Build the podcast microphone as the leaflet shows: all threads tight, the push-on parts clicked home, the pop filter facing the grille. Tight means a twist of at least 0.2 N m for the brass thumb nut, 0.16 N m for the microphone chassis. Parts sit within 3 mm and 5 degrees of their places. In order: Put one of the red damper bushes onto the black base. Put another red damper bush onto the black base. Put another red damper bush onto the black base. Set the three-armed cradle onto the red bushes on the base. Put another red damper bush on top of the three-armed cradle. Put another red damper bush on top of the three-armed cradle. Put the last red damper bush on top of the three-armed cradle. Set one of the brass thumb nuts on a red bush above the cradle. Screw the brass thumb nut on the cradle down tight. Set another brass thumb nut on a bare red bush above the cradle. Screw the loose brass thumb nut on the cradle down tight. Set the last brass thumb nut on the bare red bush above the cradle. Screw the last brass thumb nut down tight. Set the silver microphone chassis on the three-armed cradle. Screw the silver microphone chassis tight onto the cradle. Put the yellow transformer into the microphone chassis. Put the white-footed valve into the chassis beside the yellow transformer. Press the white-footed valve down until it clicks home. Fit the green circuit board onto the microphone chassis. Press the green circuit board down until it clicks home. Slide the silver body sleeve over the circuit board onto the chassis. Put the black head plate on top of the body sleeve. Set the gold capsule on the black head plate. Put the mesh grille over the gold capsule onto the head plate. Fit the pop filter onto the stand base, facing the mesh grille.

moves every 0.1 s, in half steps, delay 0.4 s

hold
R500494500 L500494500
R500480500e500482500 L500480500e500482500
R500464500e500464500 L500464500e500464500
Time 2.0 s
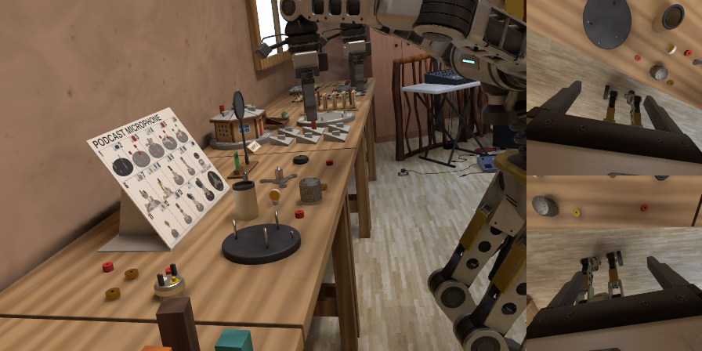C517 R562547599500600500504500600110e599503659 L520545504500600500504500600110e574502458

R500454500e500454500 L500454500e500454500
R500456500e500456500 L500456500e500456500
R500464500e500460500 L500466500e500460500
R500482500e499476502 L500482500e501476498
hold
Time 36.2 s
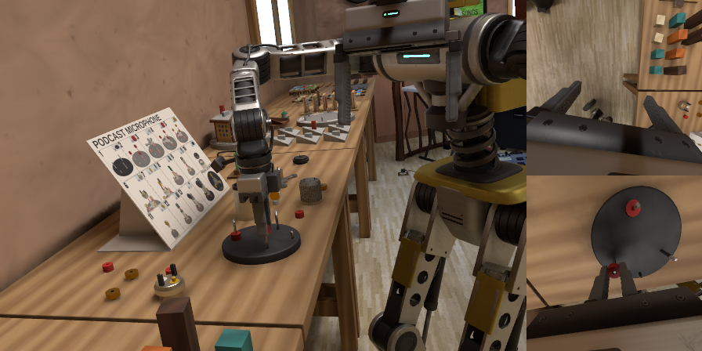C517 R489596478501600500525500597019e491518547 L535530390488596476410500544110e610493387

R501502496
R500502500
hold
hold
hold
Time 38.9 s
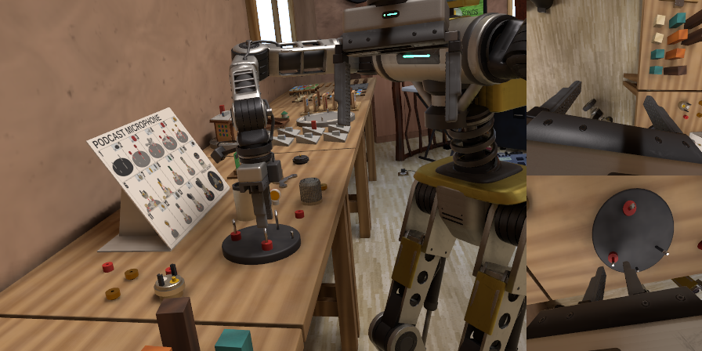C517 R490589479501600500525500597031e491516548 L535530390488596476410500544110e610493387

R597492532
R597494532
R590494528502500501500
R576494524e504484480
R551496517e505484483
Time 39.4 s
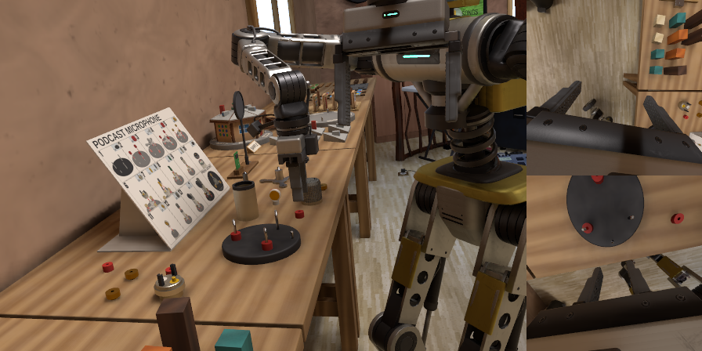C517 R511581486500600500524500597042e491508553 L535530390488596476410500544110e610493387

R522500509e502494494
R506502502
hold
hold
hold
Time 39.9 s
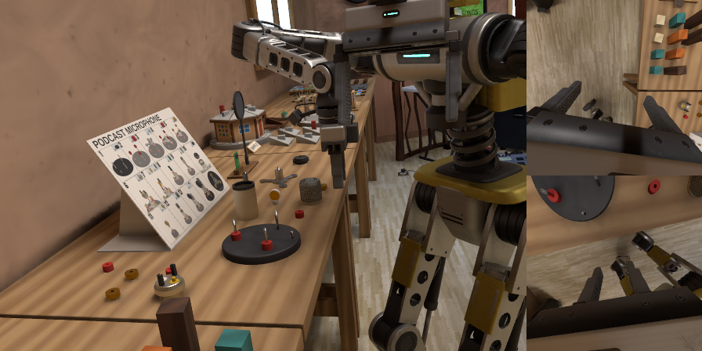C517 R531580492499600500525500597042e492504550 L535530390488596476410500544110e610493387

B500500501
B500500509
B500500520
B500500525
B501500517
B506500506
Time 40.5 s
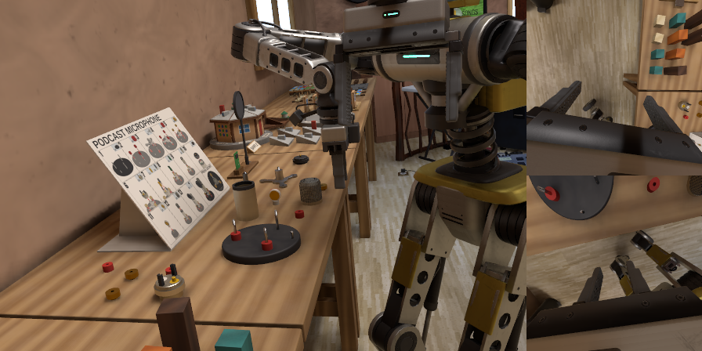C517 R531580492500600500524500597042e492504549 L535530390488596476410500544110e610493387

B519500499
B535500498
B548500499
B552500500
B549500500
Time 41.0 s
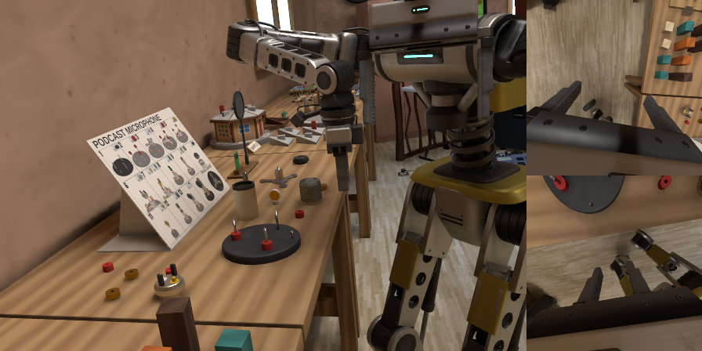C517 R531580488500600500519500598042e489504542 L541530386489596475408500539110e616493387

B539500500
R502498501 B524500500
B508500498
B499500491
B498500480
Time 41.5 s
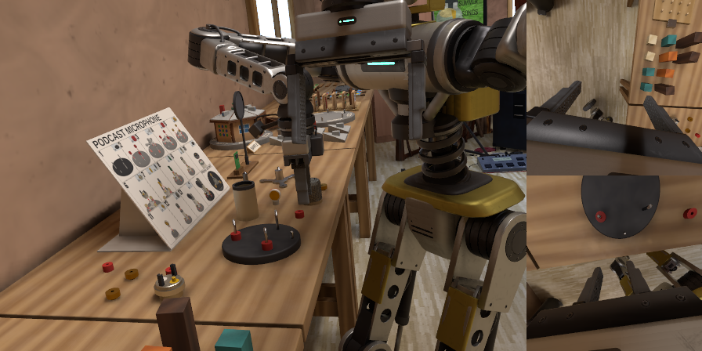C517 R509580476500600500519500598042e469504532 L518530374489596475408500539110e596493376

L498500501 B499500468
B500500457
R499500502 B500500447
L499498502 B501500439
L498500501 B501500432
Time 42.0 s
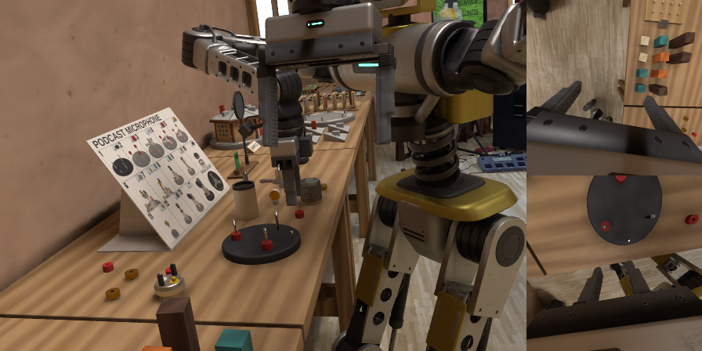C517 R505580477500600500523500597042e465504532 L511530374488596475410500543110e587493373

B500500427
B500500423
B500500421
B500500421
B500500424
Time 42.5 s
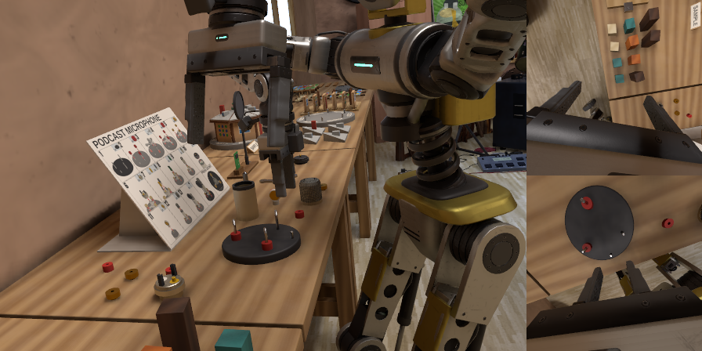C517 R502580492500600500544500590042e474504553 L485530391483596479421500561110e561493373

B500500428
B500500433
B500500440
B500500449
B500500459
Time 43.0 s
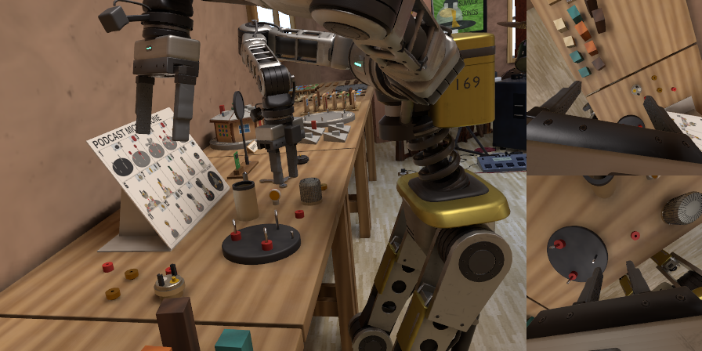C517 R504580513500600500568500574042e495504579 L458530421478596484442500581110e526493382

L501500498 B500500470
B500500482
L501500496
hold
hold
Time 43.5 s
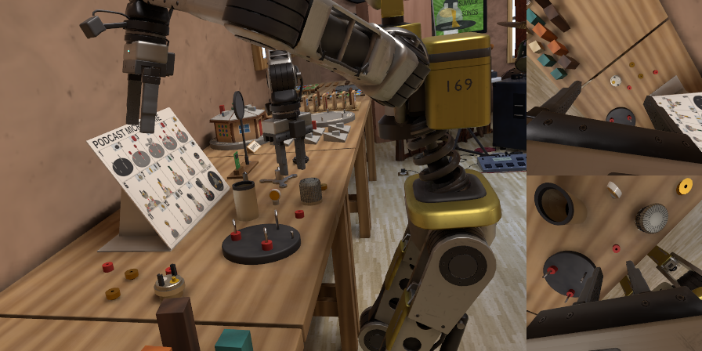C517 R508580526500600500581500559042e514504594 L446530445475596489459500591110e502493394

hold
R500502500500498500500
R500506500500488500500
R500512500500478500500
R500520500500468500500
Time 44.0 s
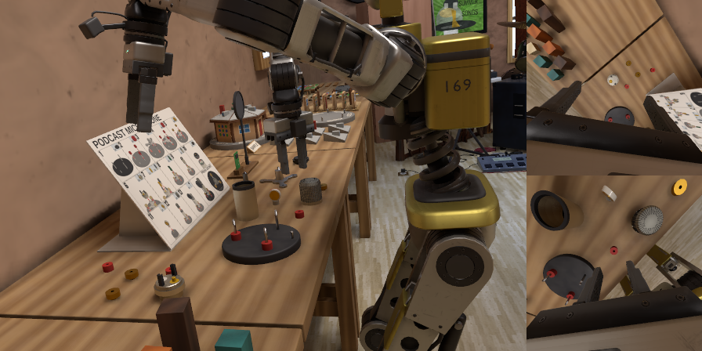C517 R509580528500600500582500557042e517504596 L445530447475596489461500592110e500493396

R500526500500464500500
R500530500500462500500
R500532500500462500500
R500536500500462500500
R500538500500464500500
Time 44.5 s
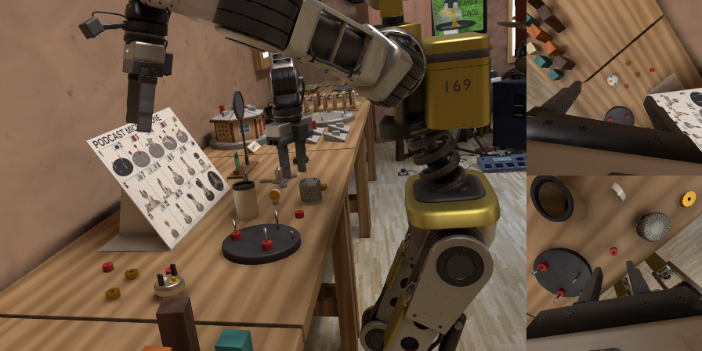C517 R509583528500600500570500572042e516506596 L445530447475596489461500592110e500493396

R501536498500464500500
R501534498500466500500
R500534500500474500500
R500534500500486500500e494516492
R500522500e495504494
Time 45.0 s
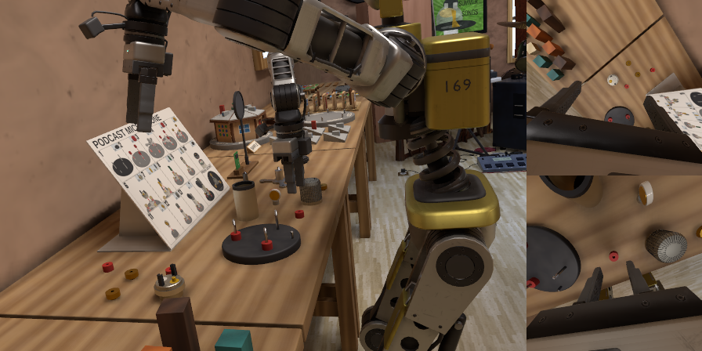C517 R509593528500600500541500591042e514512595 L445530447475596489461500592110e500493396

Re499502498
hold
R500500500500500500500
R500502500
R500514500
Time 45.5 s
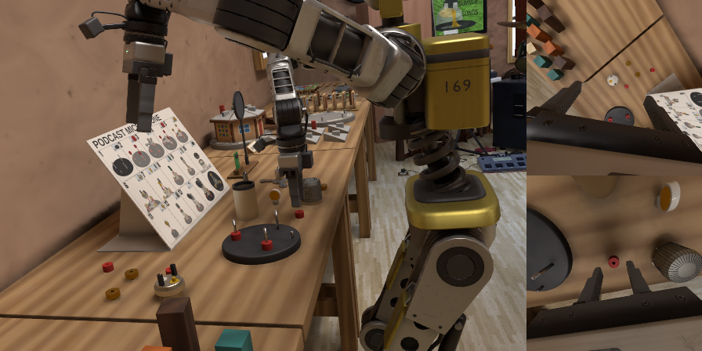C517 R509600527500600500526500597042e513516593 L445530447475596490461500592110e500493396

R500530500498500499500
R500536500
R498532499
R499522498
R500514500
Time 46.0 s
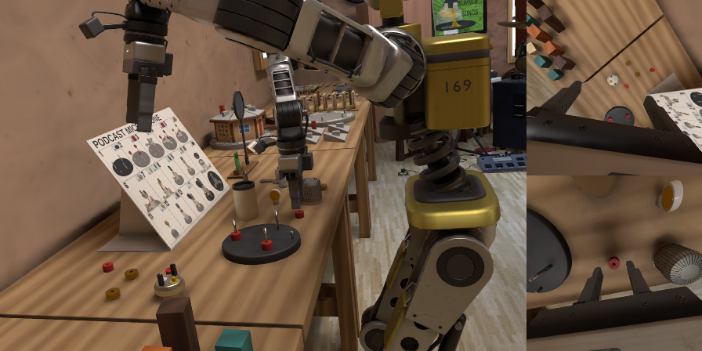C517 R509601527500600500526500597042e512517593 L445530447475596490461500592110e500494396

hold
hold
hold
R500500500500500500472
hold
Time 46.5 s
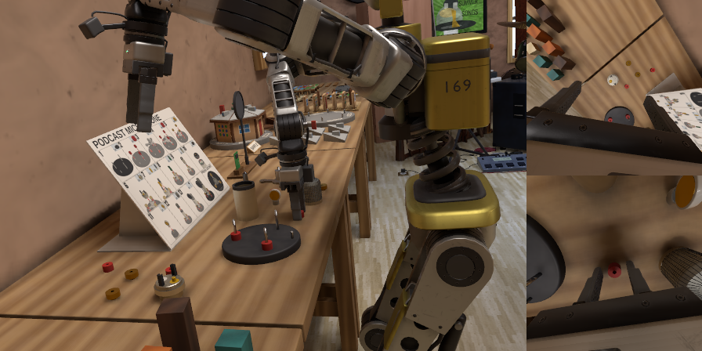C517 R509609527500600500526500597042e512522592 L445530447475596489461500592110e500493396

hold
hold
hold
hold
R499470498500498500490
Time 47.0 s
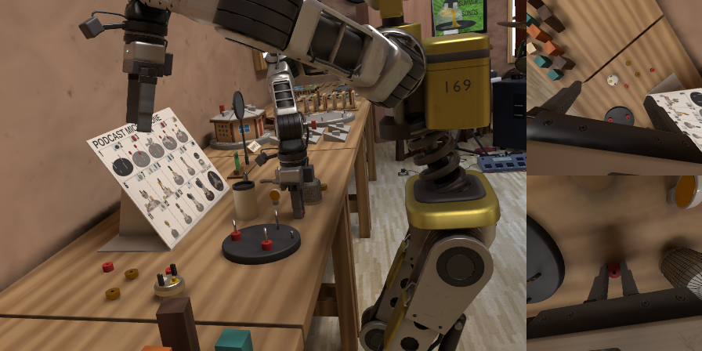C517 R509609527500600500526500597021e512522592 L445530447475596489461500592110e500494396

R495440490500494500500
R484424468500486500500
R472424446500478500500
R464430431500474500500
R460438424500472500500
R457450419500472500500e474480430
R460468422498472499500e478488427
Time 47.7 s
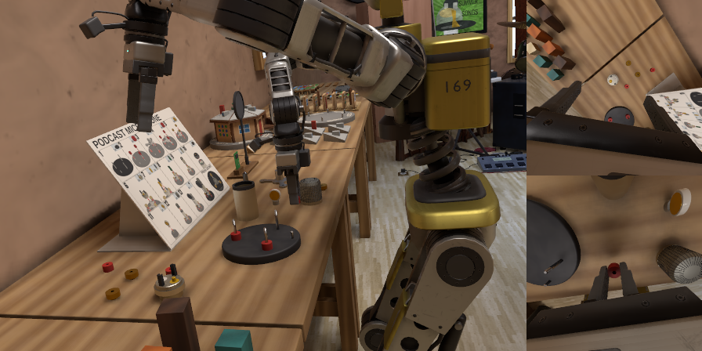C517 R506596523500600499519501598021e511516591 L445530448475596489461500592110e500494396

R473506449498480499500
R487538480500490500500
R497536497
hold
hold
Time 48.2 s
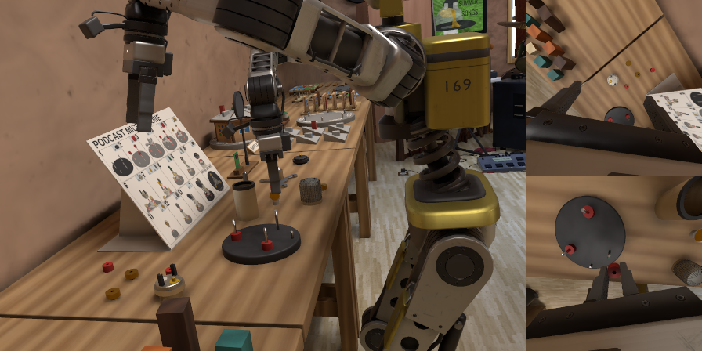C517 R496583503501600499493501600021e505509573 L445530447475596489461500592110e500493396

hold
R499510502
R499520502
R500522500
R500520500
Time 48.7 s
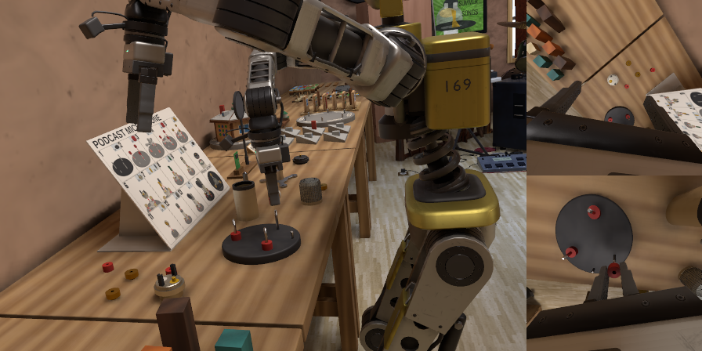C517 R495589501501600500491501600021e504512570 L445530447475596489461500592110e500493396

R500524500
R500526500
R500516500
hold
hold
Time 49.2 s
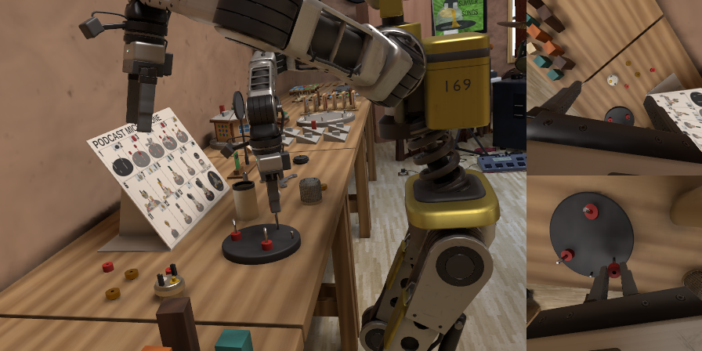C517 R495594502501600500491500600021e503515570 L445530447475596489461500592110e500493396

R496506499
R497504497
R500504500
R503498503
R500498500
R497500497
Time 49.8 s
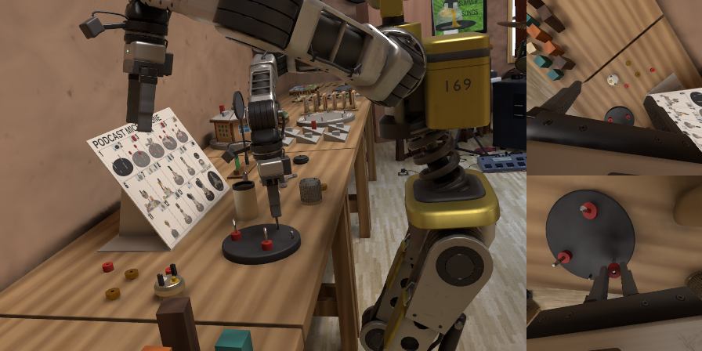C517 R495596502501600500491501600021e503516569 L445530448475596489461500592110e500493396

hold
R500502500
hold
hold
hold
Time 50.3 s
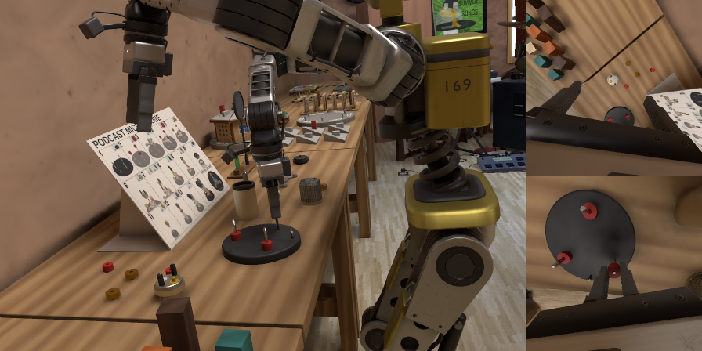C517 R495596501501600500491501600021e503517569 L445530447475596489461500592110e500493396

R499514502
R500530500
R500538500
R500534500
R500520500
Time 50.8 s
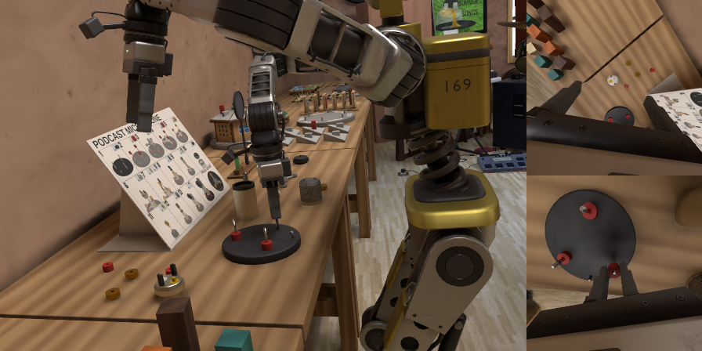C517 R495597501501600500491501600021e503517569 L445530447475596489461500592110e500493396

R500508500
hold
hold
R500502500500500500512
hold
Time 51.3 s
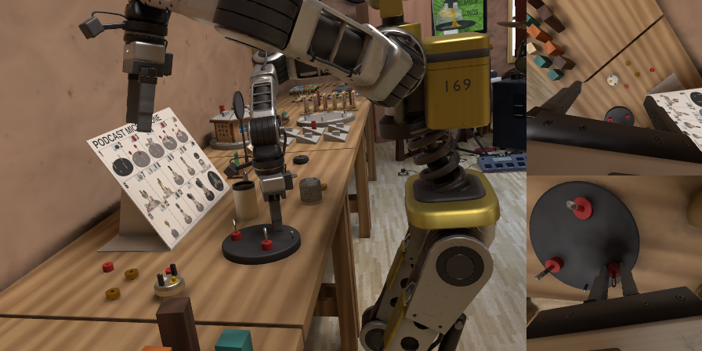C517 R495604502501600500491500600021e503522568 L445530448475596489461500592110e500493396

hold
hold
R500484500
R500460500
R500442500
R500436500
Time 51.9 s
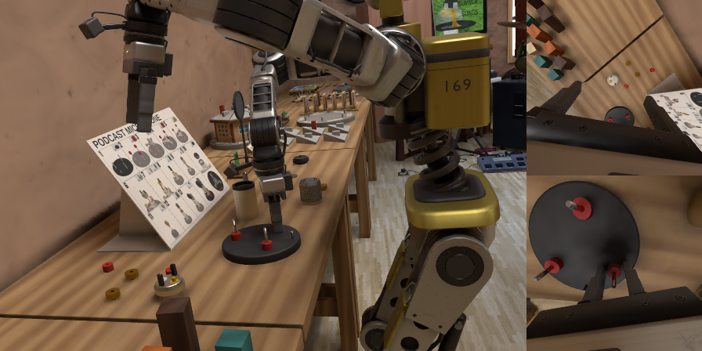C517 R495605502501600500491500600033e503522568 L445530447475596489461500592110e500493396

R501436517500508500500
R501440548500520500500
R502454578500530500500
R505472597500532500500
R505486606500530500511e549480596
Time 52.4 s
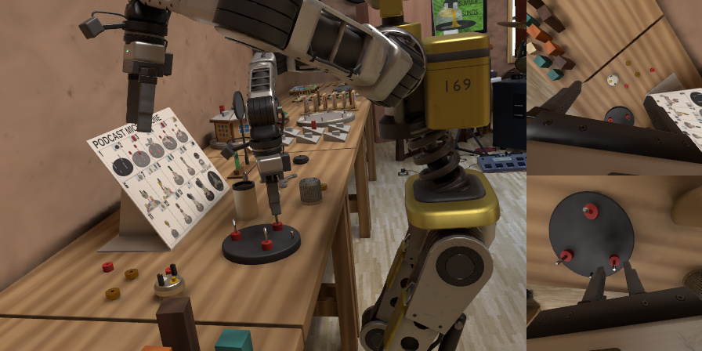C517 R495592502501600500491501600033e503516570 L445530447475596490461500592110e500493396

R504494609500530500500e558484594
R506498610500530500500
R506498610501528498500
R506500610501528498500
R506500610502528501500
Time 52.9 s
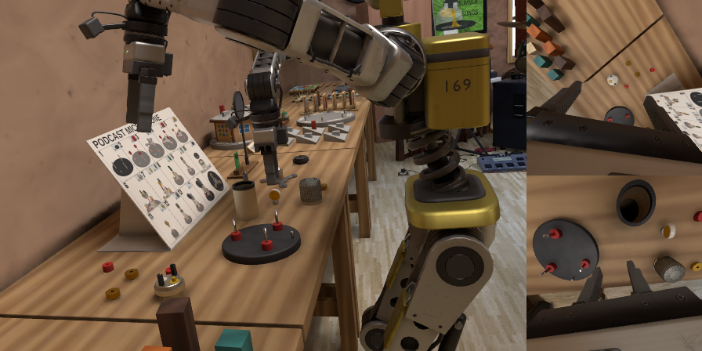C517 R496583522500600499515501599044e512508590 L445530448475596490461500592110e500493396

R504498609502530501500e582502561
R504498609502530499500e582502553
R503500611501530498500e583508545
R505500612500530500500e584512539
R504500609502530501500
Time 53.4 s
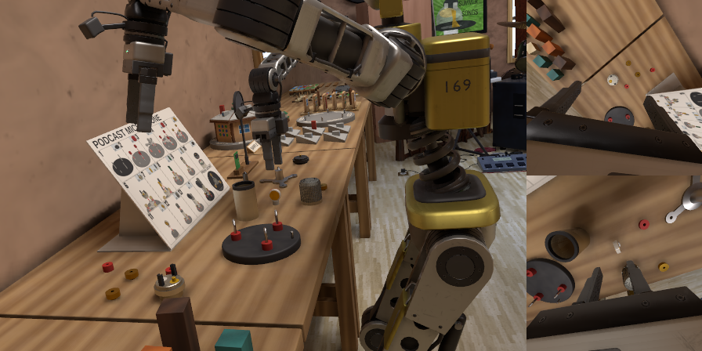C517 R497583555500600499544501590044e532508613 L445530448475596490461500592110e500493396

R504502609502530501500
R504512607502532501500
R504528601502532501500
R504542578501524498500
R503550540501514498500
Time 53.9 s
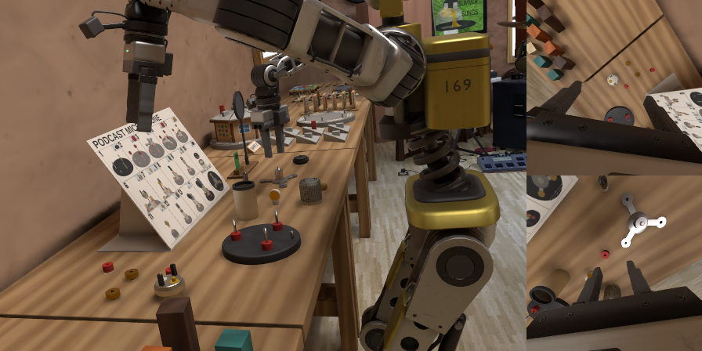C517 R498582584500600499567501574044e554511624 L445530448475596490461500592110e500493396

R500542513
R498520501
hold
R500500500
hold
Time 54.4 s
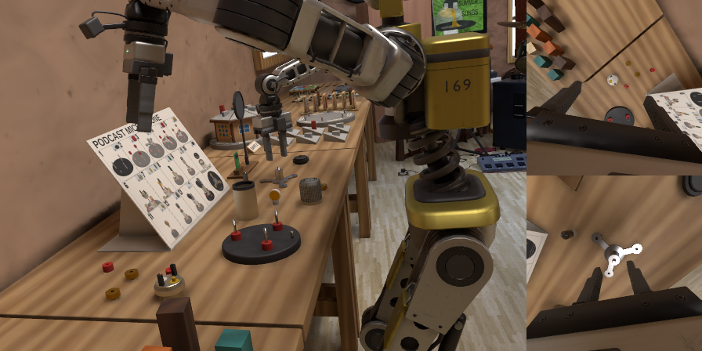C517 R499591604500600499581500559044e564516627 L445530448475596490461500592110e500493396

R501512498
R501534498e492504500
R501548498e486508498
R501552498e484510497
R500542500502502501500e488510499
R500524500e490502497
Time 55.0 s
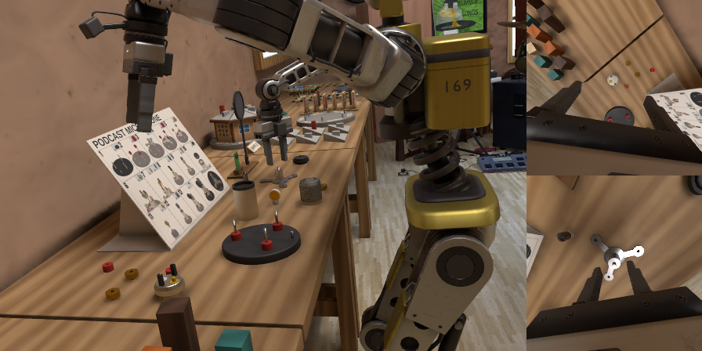C517 R499595604500600500581500558044e564517627 L445530447475596489461500592110e500493396

R498510499e494498498
Re498502499
hold
hold
R502500501500500500460
